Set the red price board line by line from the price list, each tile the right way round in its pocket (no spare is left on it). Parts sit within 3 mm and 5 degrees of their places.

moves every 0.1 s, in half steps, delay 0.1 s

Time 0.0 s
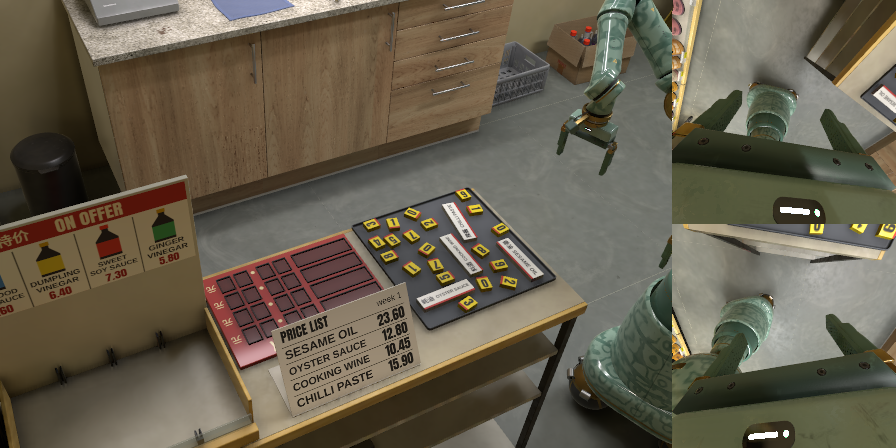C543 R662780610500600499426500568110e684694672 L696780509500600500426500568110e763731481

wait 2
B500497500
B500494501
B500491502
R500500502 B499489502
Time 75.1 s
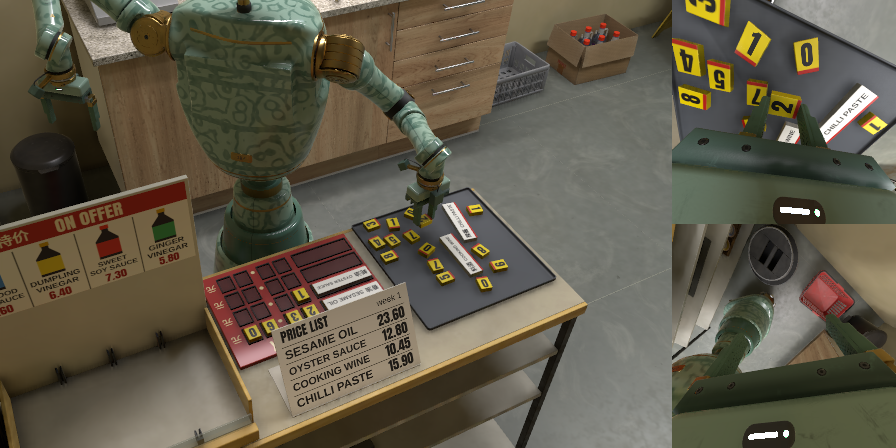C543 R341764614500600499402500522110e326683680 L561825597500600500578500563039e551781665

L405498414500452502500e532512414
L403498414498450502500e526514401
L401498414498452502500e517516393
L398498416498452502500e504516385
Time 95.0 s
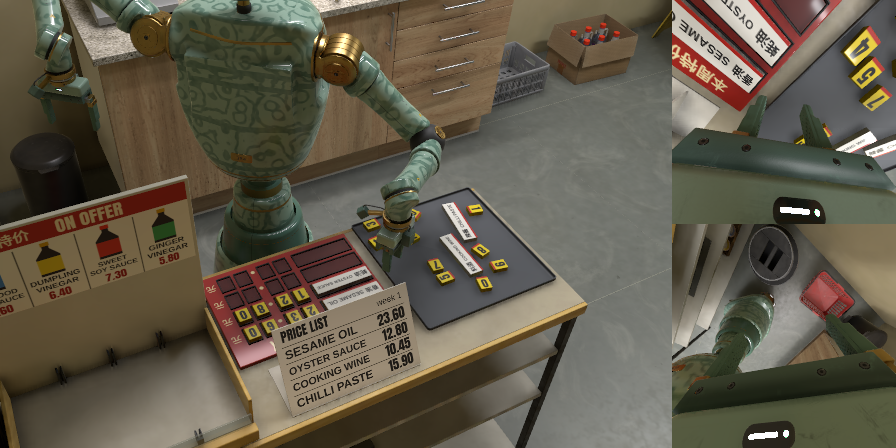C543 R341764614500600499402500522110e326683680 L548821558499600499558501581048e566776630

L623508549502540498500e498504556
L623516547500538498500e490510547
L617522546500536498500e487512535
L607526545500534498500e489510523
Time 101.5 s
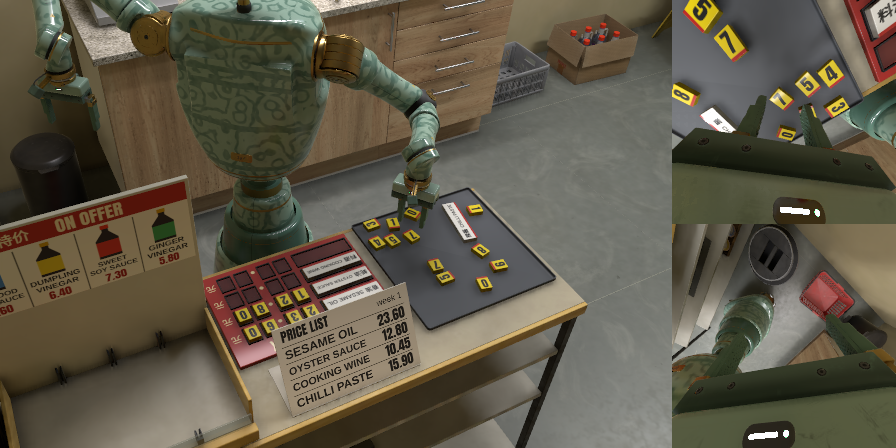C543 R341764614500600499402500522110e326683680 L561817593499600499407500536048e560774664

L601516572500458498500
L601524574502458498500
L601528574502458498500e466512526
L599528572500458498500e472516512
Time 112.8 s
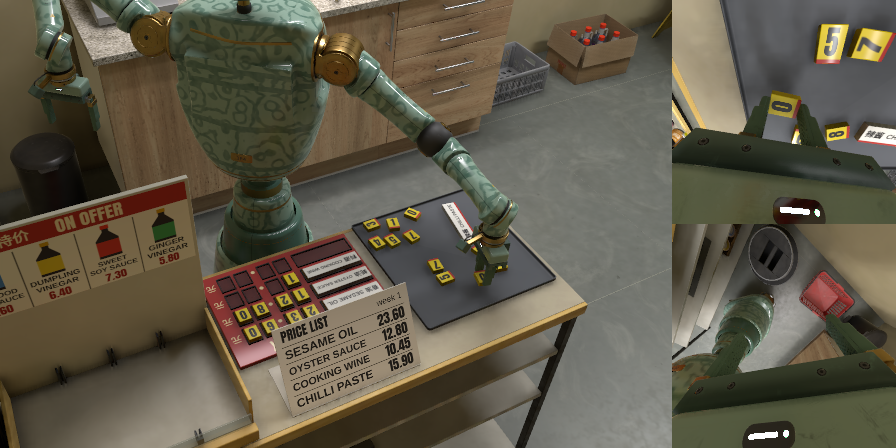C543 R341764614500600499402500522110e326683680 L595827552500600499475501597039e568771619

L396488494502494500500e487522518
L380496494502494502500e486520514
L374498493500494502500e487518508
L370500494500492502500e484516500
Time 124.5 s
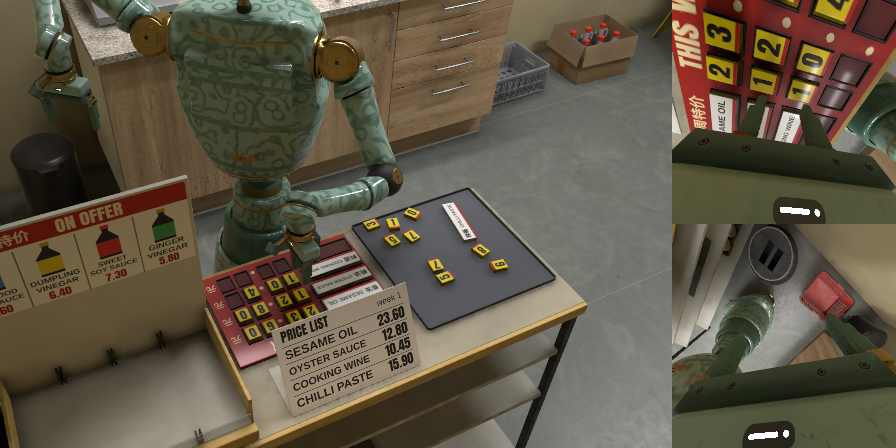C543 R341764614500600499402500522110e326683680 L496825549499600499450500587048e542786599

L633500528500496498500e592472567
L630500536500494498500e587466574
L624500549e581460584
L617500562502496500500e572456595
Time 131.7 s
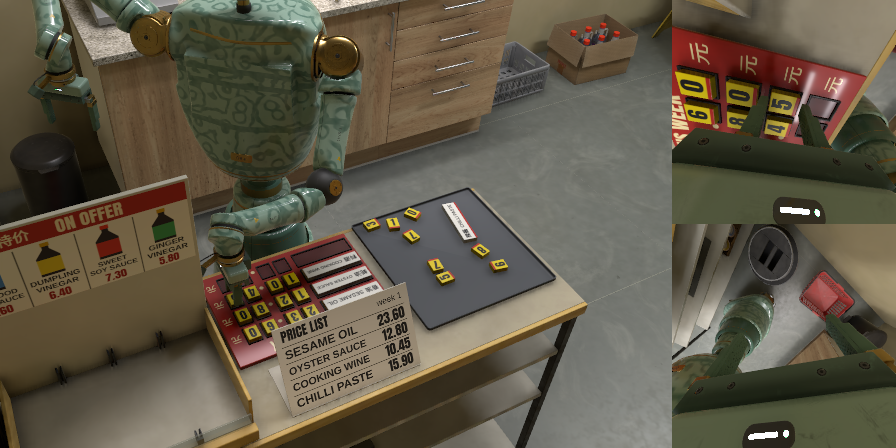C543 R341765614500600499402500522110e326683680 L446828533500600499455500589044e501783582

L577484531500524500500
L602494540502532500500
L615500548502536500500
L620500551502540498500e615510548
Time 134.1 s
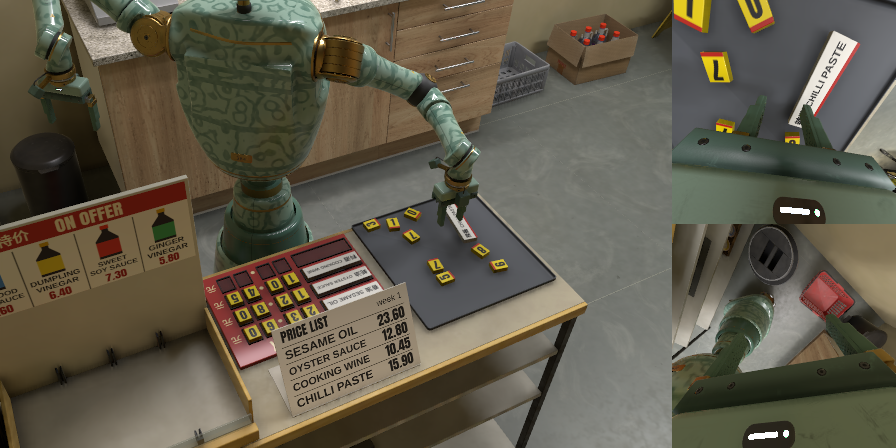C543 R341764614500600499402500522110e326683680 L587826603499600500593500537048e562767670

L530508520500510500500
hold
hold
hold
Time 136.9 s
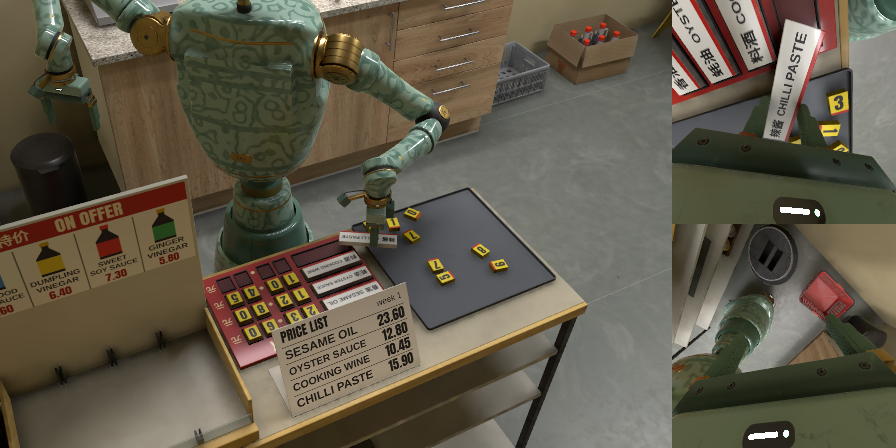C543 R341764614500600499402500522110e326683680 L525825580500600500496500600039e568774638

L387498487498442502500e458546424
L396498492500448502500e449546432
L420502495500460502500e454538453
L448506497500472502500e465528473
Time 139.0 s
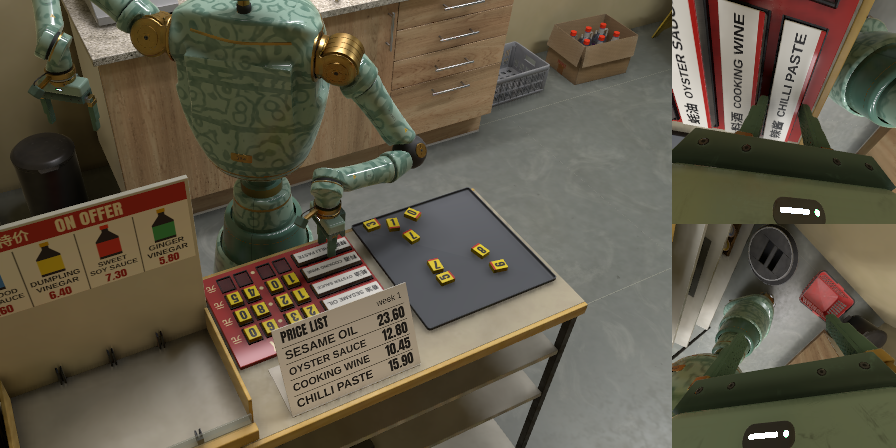C543 R341765614500600499402500522110e326683680 L500831578500600500453500588044e555787625

L525466507500504500500e528478502
L550472517500508500504e545462522
L581484531500514500500e559446558
L603494544500518500500e560436591
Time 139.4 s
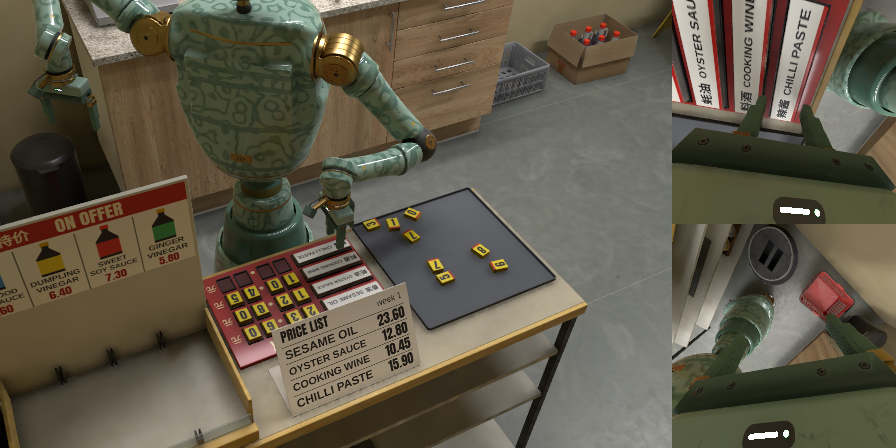C543 R341764614500600499402500522110e326683680 L511825582500600500459500591048e564779631

L612500556500518500500e547434617
L610500566500520500500e522440634
L605504575500520498500e495448643
L595508575500518498500e474458632
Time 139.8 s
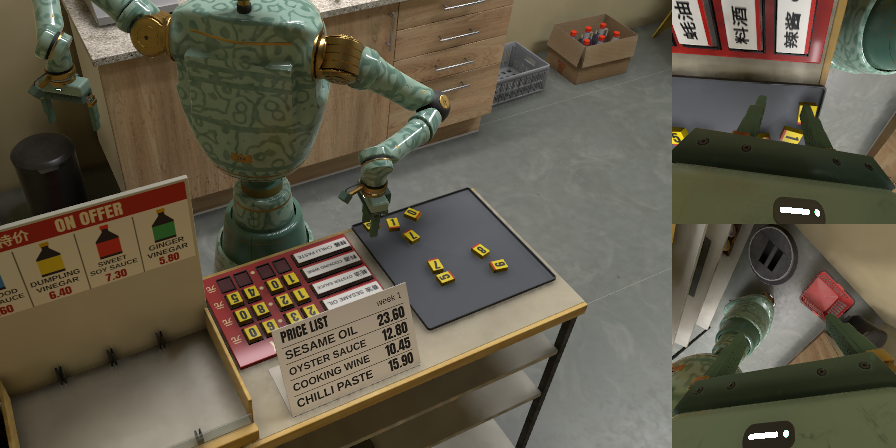C543 R341764614500600499402500522110e326683680 L534825595499600499472500596048e569766659

L574510565500514498500e466470600
L550512549500508498500e462488572
L525508528500504498500e471502538
L509504509e486506512
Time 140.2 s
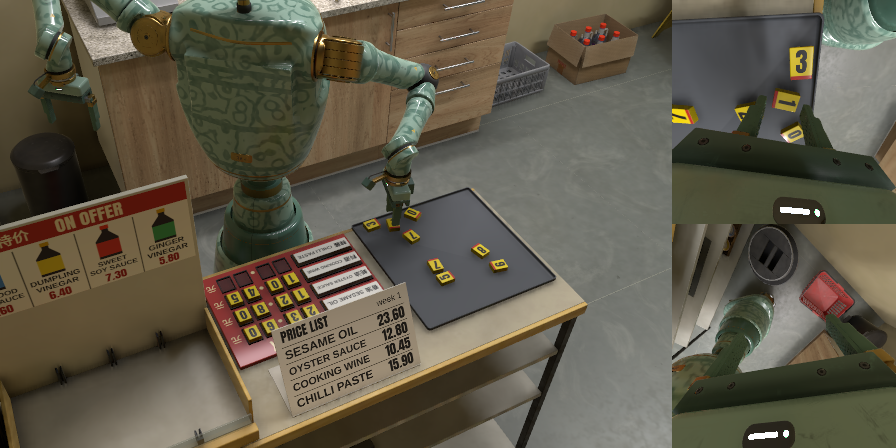C543 R341764614500600499402500522110e326683680 L546827605499600499480501598048e562762676

Le498504500
L500500500
L498502502
L500516500
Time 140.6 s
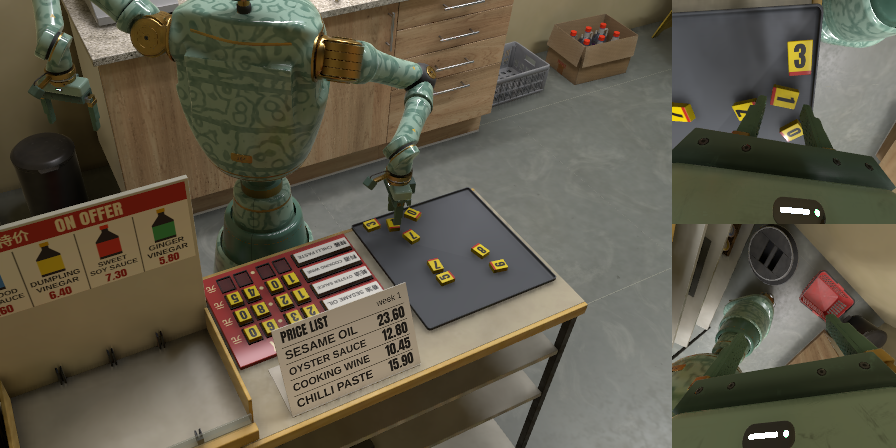C543 R341764614500600499402500522110e326683680 L546827606500600499480501598048e562763676

L500532500
L500532500
L500524500500500500460
L500512500500500500460
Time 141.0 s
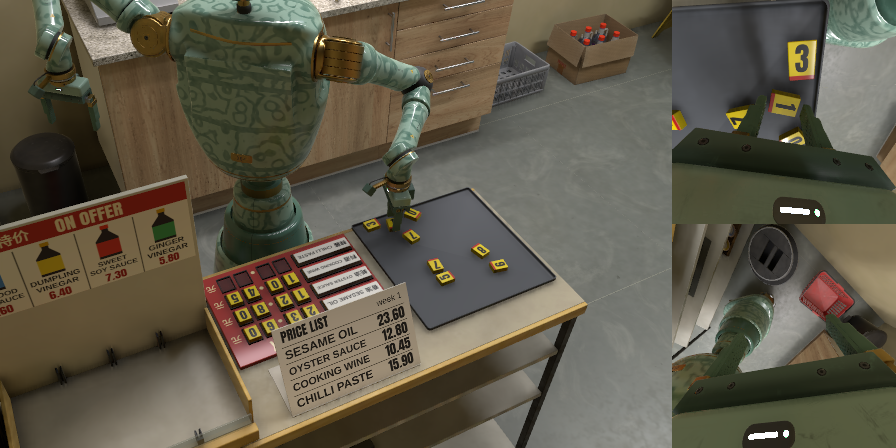C543 R341764614500600499402500522110e326683680 L546833605500600499480500598039e560766676

L500504500500500500461
hold
L500502500
L500486500e502496500
L498468500500502500500e508488497
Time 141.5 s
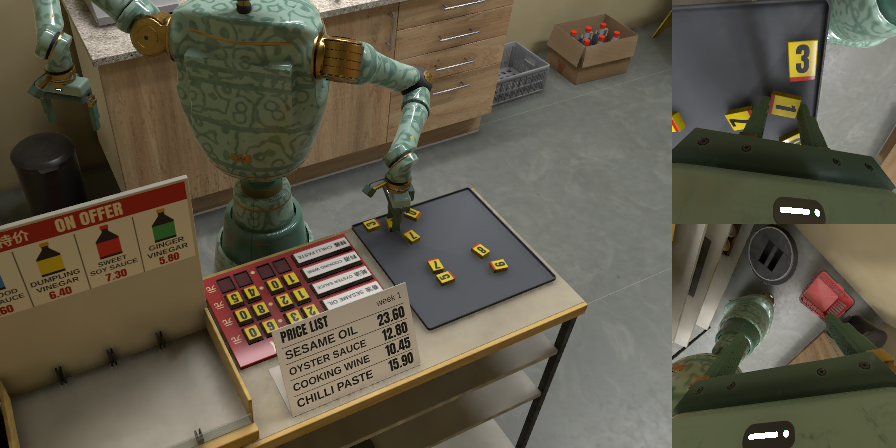C543 R341765614500600499402500522110e326683680 L546832605500600499480501598039e560765676

L487464488500516500500e523486483
L475470474500534500500e534490458
L457478458502556500500e544498429
L445484448502572500500e545504407
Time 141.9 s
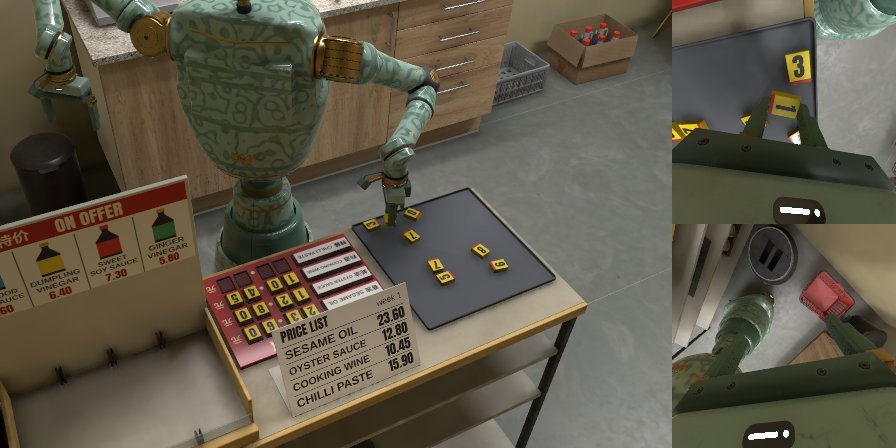C543 R341764614500600499402500522110e326683680 L540826600500600500504500600039e567763667

L435492443500582500500e541508393
L431496442500588502500e530512385
L427498442500588502500e514516381
L425498443500588502500e497524387
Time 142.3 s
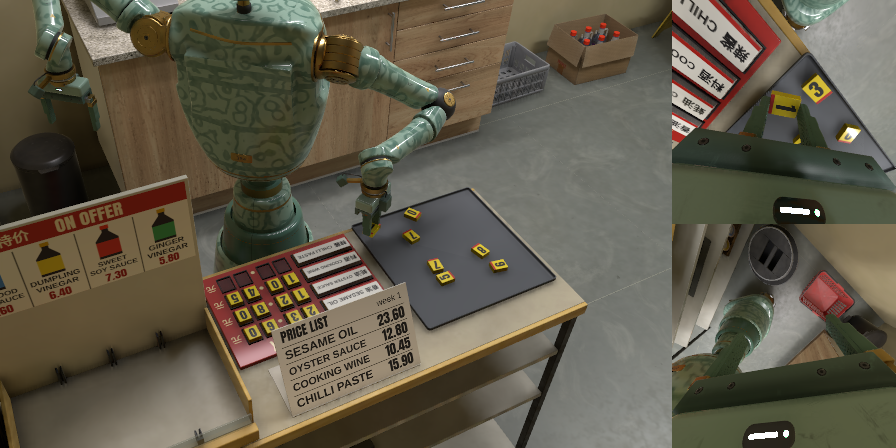C543 R341764614500600499402500522110e326683680 L526825588501600500563499578039e573766642

L422500447500590502500e477536400
L420500451500590502500e460548412
L417498454500588502500e446554420
L415498456502588502500e437554427
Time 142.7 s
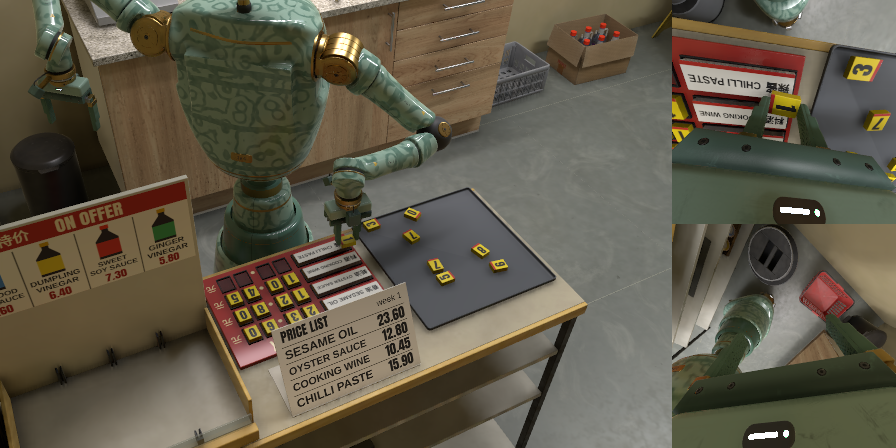C543 R341765614500600499402500522110e326683680 L509825577501600500598499521039e566775622

L415498458502588502500e433548432
L414500462500588502500e428542438
L414500466500588502500e427536442
L413498470500588502500e425530445
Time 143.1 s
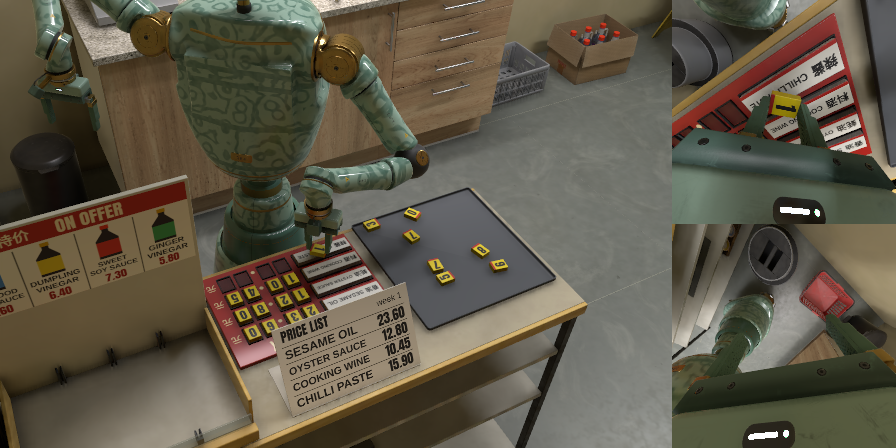C543 R341764614500600499402500522110e326683680 L491825569501600501590500456039e550784607

L417498475500582502500e426524454
L424500478500574502500e430518462
L444502484500558502500e447514477
L463504491500538500500e463512491
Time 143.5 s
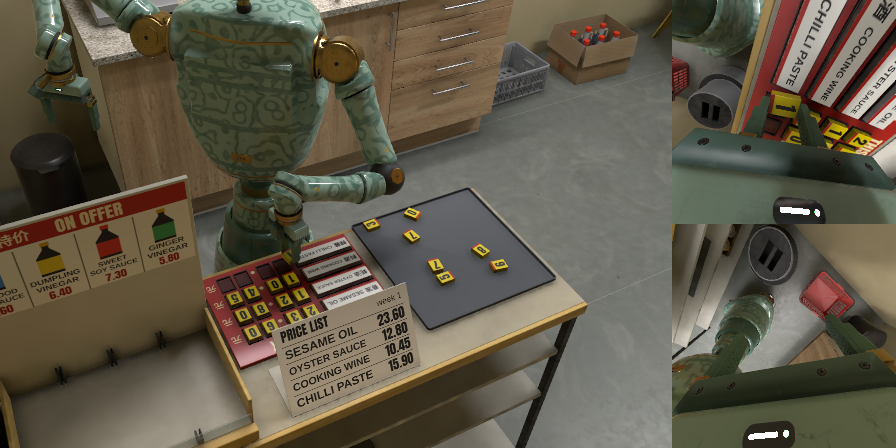C543 R341765614500600499402500522110e326683680 L475825564500600501553500415039e536789599

L482508498500518500500e480510501
L494512501
L500514502
L502510500
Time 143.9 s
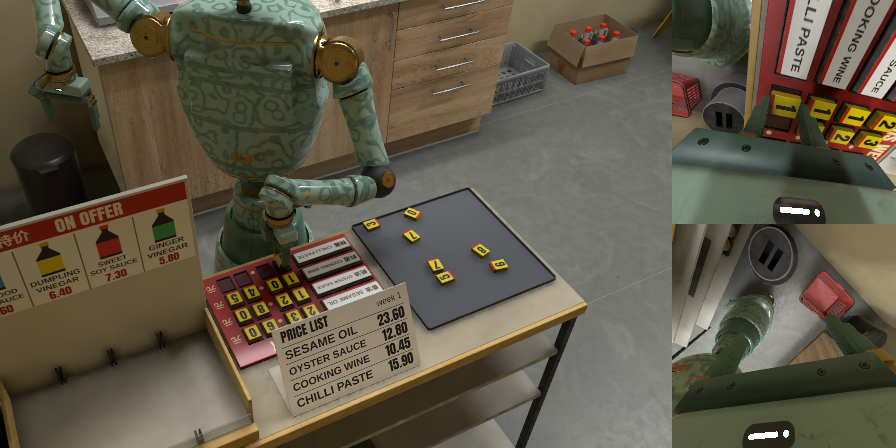C543 R341764614500600499402500522110e326683680 L472828563500600501546500411039e532790599

hold
hold
hold
L500504498500502500500
L498508498
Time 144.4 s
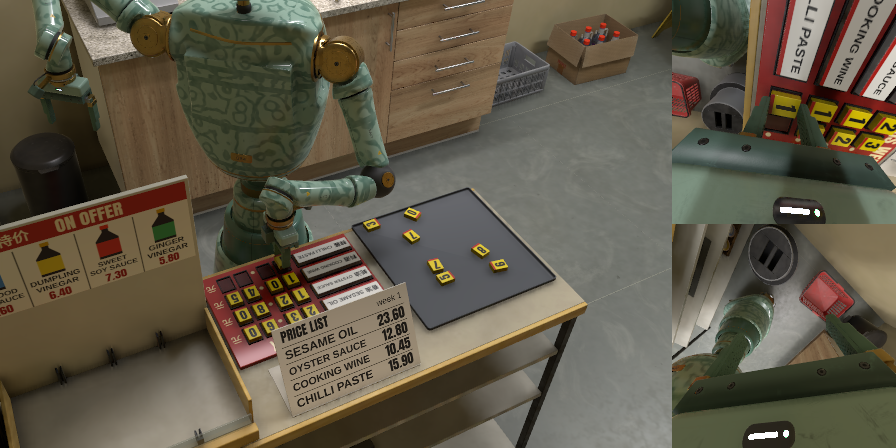C543 R341764614500600499402500522110e326683680 L472829563500600501546500411039e532791600

L498512500
L500512500
L500510500
L500506500498500500510
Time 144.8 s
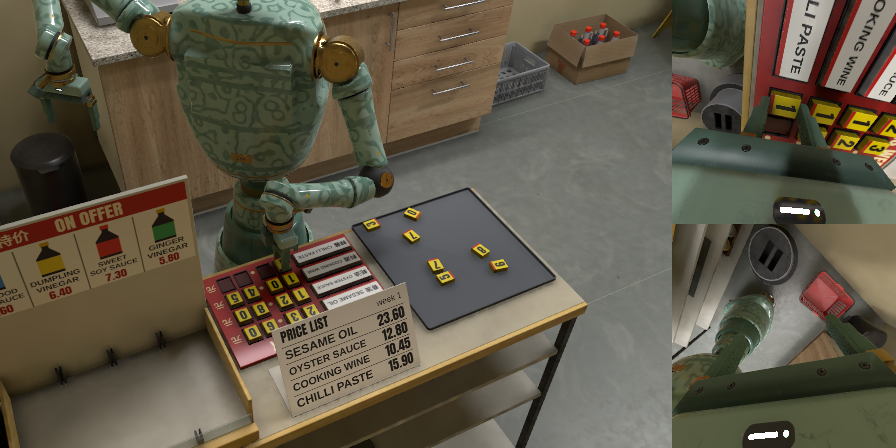C543 R341764614500600499402500522110e326683680 L472831563500600501546500411039e531792601

L500504500498500500505
hold
hold
L500496502
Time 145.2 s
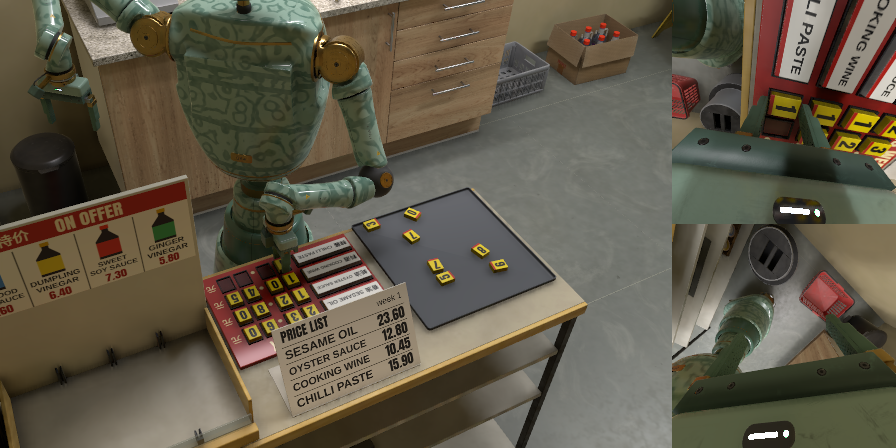C543 R341765614500600499402500522110e326683680 L472832563500600500546500411044e531792602

L500482502
L503470496500498500500
L515474480500490500500
L531488464502482500504e512490489
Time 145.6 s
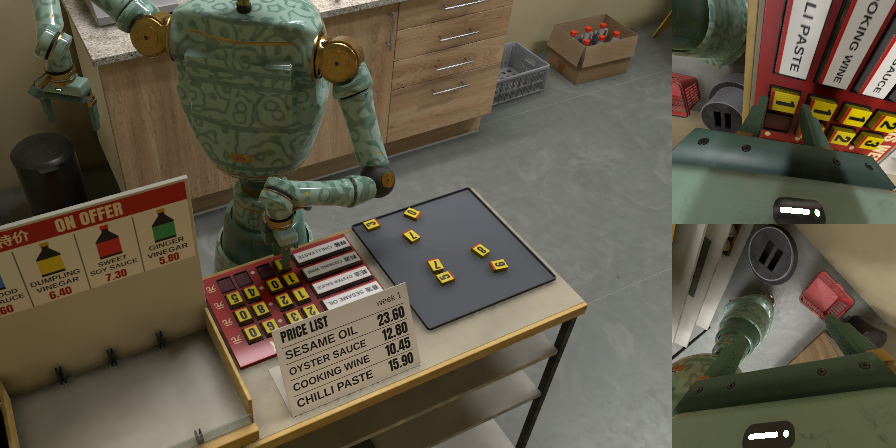C543 R341764614500600499402500522110e326683680 L473827561500600500548500412044e533790599

L552496445500470500500e517488494
L570498431500462500500e525484493
L588498431500456500500e535482497
L603498441500452500500e544482506
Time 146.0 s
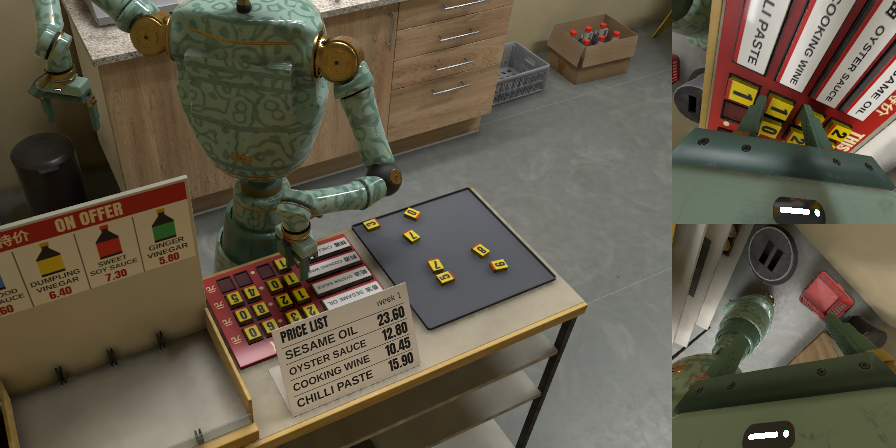C543 R341765614500600499402500522110e326683680 L487827548500600501570501428048e538787597

L612498461498452500500e554480519
L618500482498452500500e562478531
L621500502498452500500e567476541
L621498516500452500500e570472550
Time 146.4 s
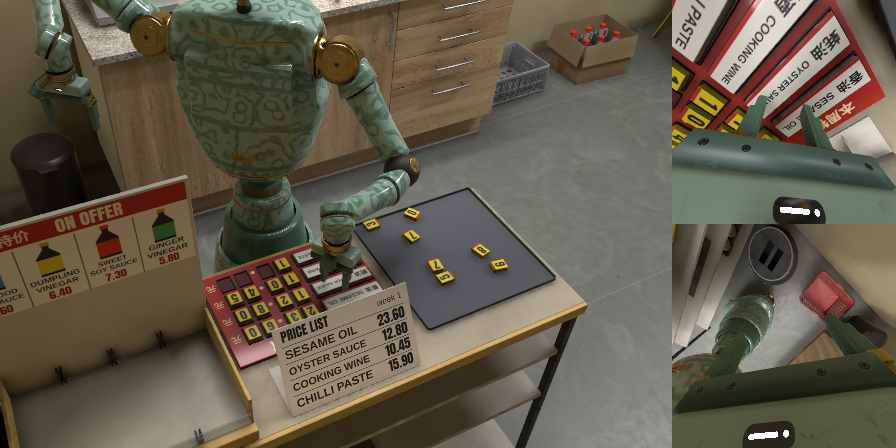C543 R341765614500600499402500522110e326683680 L513827543499600500591501458048e551782604

L618498526500452498500e567468558
L614500534500454498500e562468563
L614500540500454498500e556466566
L616498540500452500500e547468567
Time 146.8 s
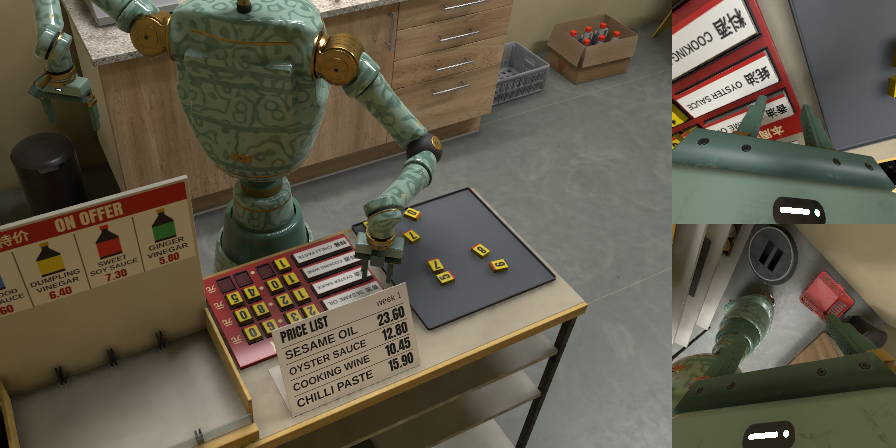C543 R341765614500600499402500522110e326683680 L538827550499600500600501493048e565775617

L616498536500452500500e536472561
L615500532500454498500e527478552
L612500523500456498500e517484537
L605500514500458498500e509488519
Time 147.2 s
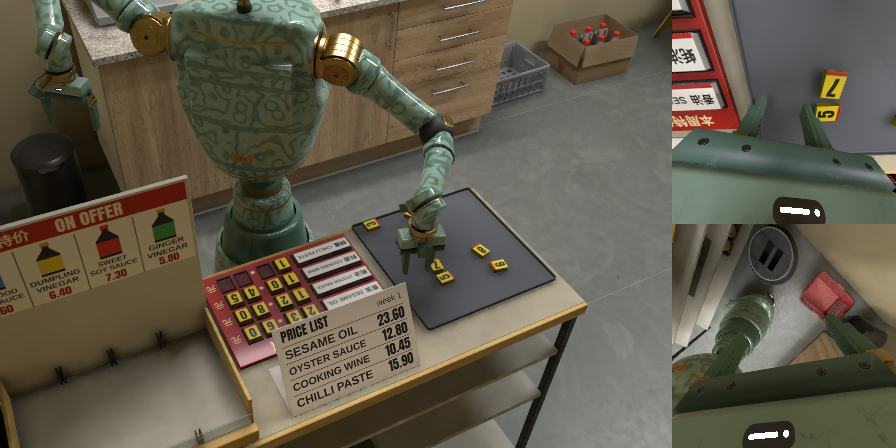C543 R341765614500600499402500522110e326683680 L563827556499600500596501528048e571770628

L582502503500466498500e503494505
L557504498500476498500
L529502496
hold
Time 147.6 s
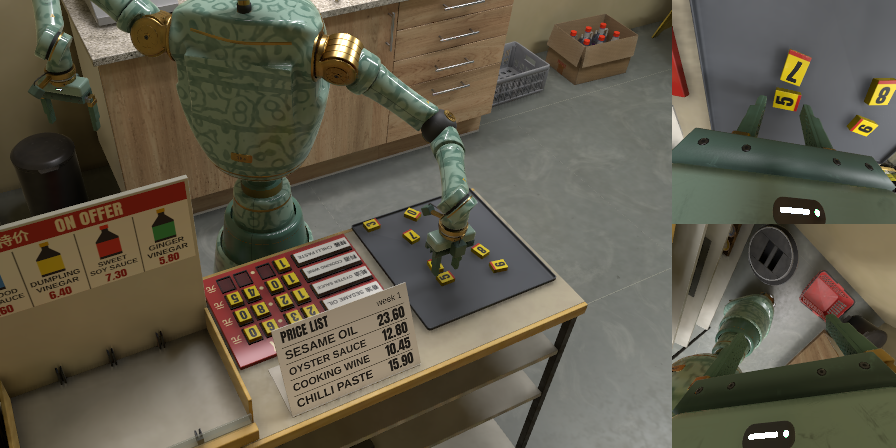C543 R341764614500600499402500522110e326683680 L576827556500600500589500545048e572769629

L500500500500500500500
hold
L500504502
L500518500
L502534500
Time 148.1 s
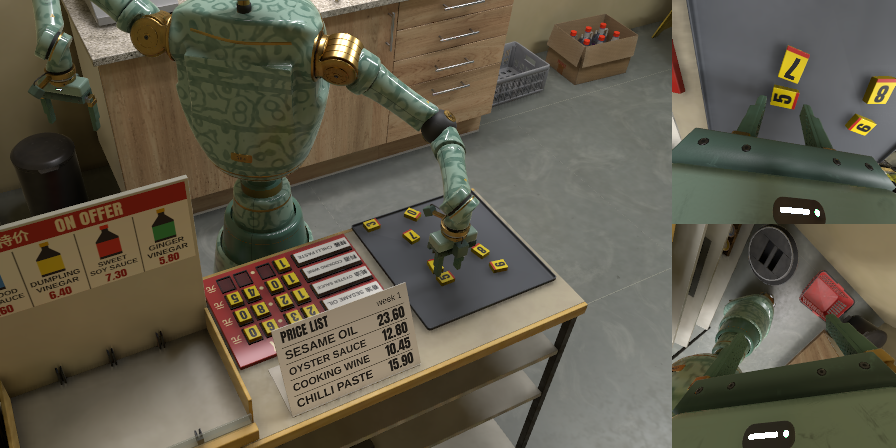C543 R341764614500600499402500522110e326683680 L576829556500600500589500545048e571770628

L502534500
L500524500500500500460
L498512500500500500460
L500504500500500500461
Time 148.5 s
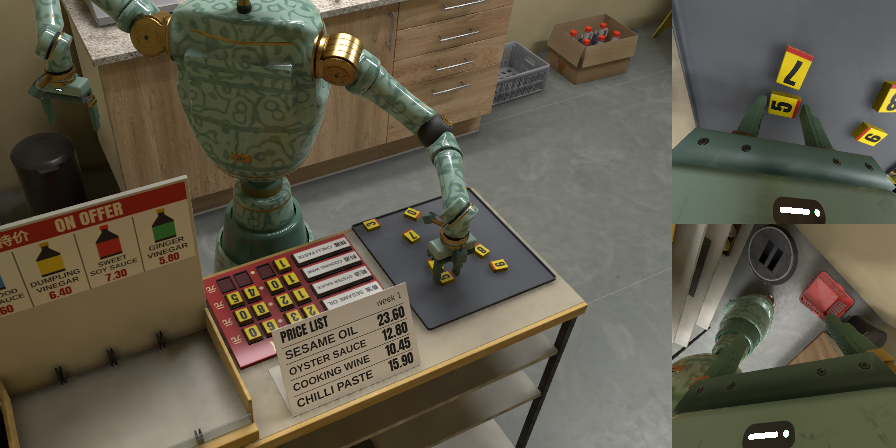C543 R341764614500600499402500522110e326683680 L577834556499600500589500545039e569772628

hold
L500500500
L500484500
L496466501
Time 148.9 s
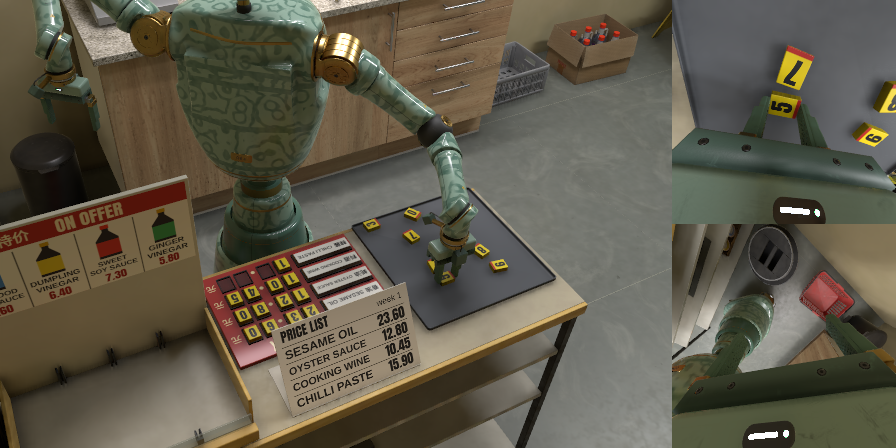C543 R341765614500600499402500522110e326683680 L577833556499600500589500545039e570771628

L476458501500492500500
L451464501500480500500e508490503
L423476502500470500500e502498498
L399488502502460500500e499500492
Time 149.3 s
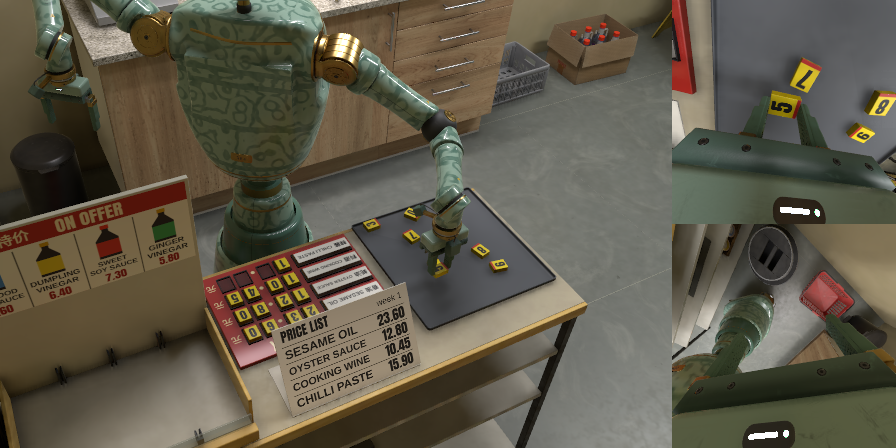C543 R341764614500600499402500522110e326683680 L567826556500600500582500557039e572769629

L385494500500454500500e496502481
L379498502500452502500e492508473
L375500501500450502500e485516466
L375500501500450502500e475522458
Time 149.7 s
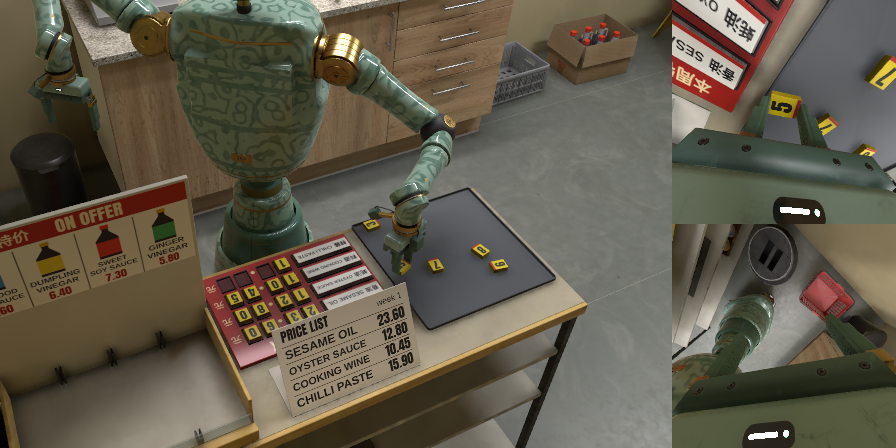C543 R341764614500600499402500522110e326683680 L541825557501600500557500582039e570770623

L375500501500450502500e466528453
L375500501500452502500e456536450
L375500501500452502500e447540446
L375500501500450502500e437540445
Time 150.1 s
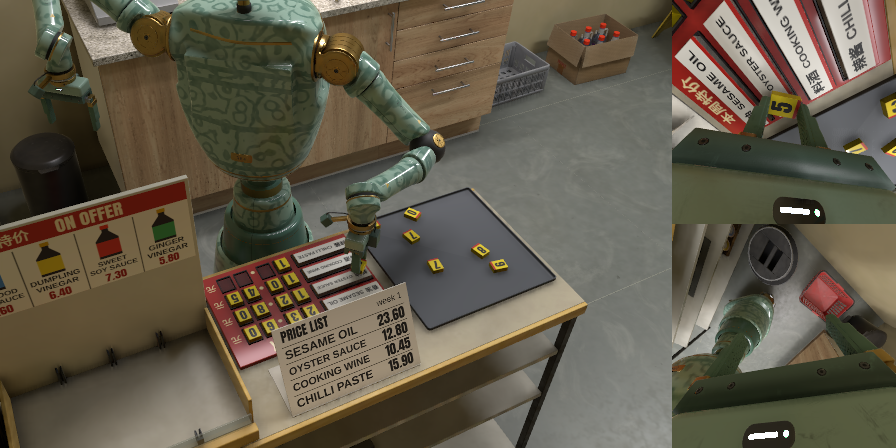C543 R341765614500600499402500522110e326683680 L514825557500600500524500597039e561778612

L375498501500450502500e429536444
L375498501500450500500e421534445
L377500501500450500500e417530446
L379500502498450502500e414526452
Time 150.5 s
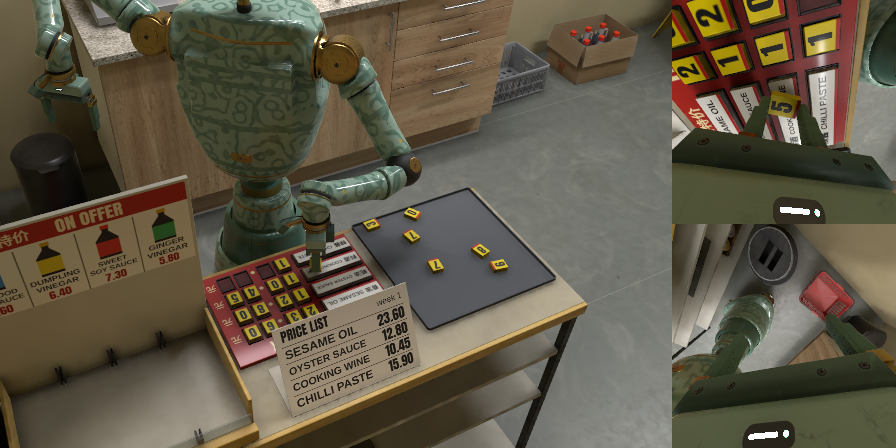C543 R341764614500600499402500522110e326683680 L487825557501600500488500599039e544785600

L385498502498452502500e413520458
L395498502500458502500e416514464
L421502501500468502500e435508477
L447504501500478502500e455506490
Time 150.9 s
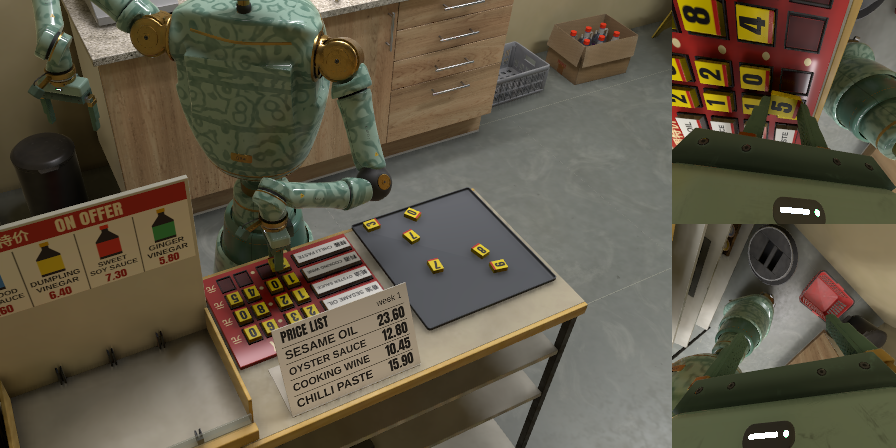C543 R341764614500600499402500522110e326683680 L465825558500600500458500591039e527788592

L475508503
L494514501500496500500
L502514500
L502510500
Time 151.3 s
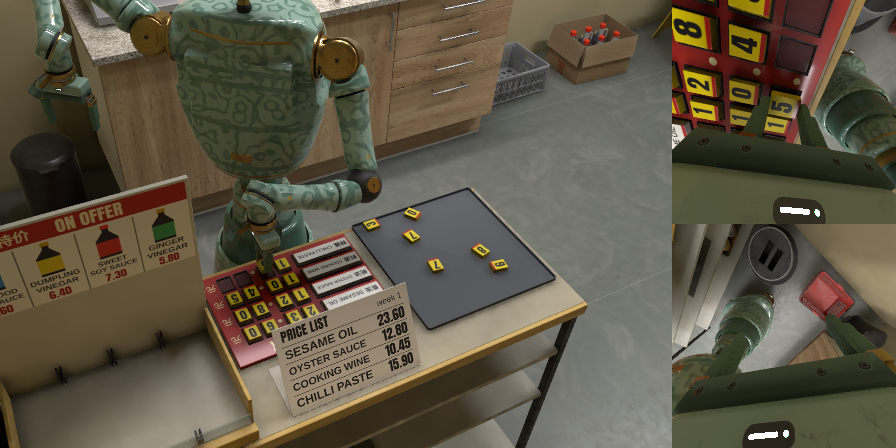C543 R341764614500600499402500522110e326683680 L462828558500600500454500589039e523789593

hold
hold
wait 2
L502504502
L502510502500502500500
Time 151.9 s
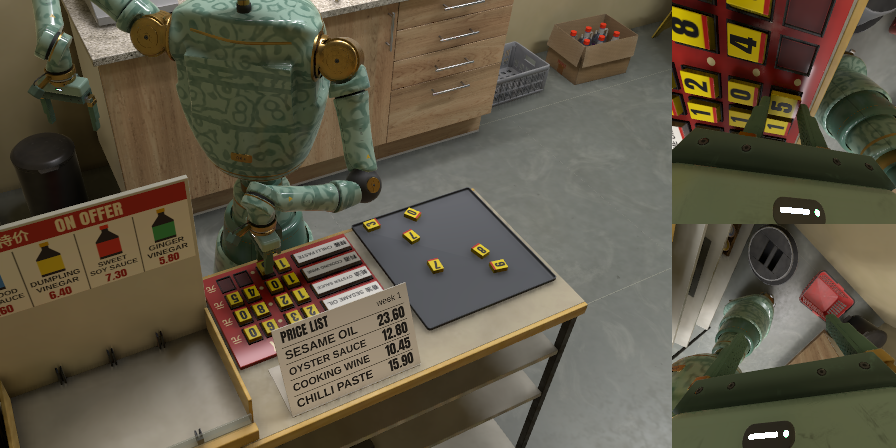C543 R341764614500600499402500522110e326683680 L462829558500600500454500589039e523790593

L502514502
L500512500
L500510500
L500506500500500500510
